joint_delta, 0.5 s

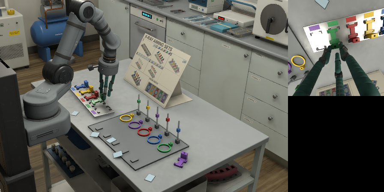R joints -37 29 23 124 3 42 -38, 463 171 65, -7 13 -99, -39 91 15, 30. Torso joints 765. Base. Camera -405 -1285 951, 54 70 -47, 80 -60 2

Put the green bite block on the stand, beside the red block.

R493498516501532476495491 B500500500
